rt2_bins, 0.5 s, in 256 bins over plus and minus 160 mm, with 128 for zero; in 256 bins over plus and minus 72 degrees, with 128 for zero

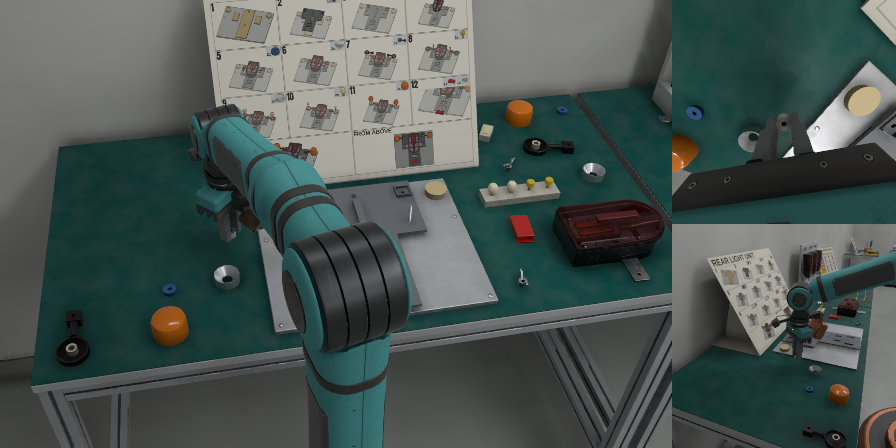R 590 89 52, 0 0 -100, 70 -71 0, 19. Base. Camera -460 141 1035, 71 -17 -68, -23 -97 1

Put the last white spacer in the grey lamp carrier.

0 123 38 152 128 128 128 221 128 128 128
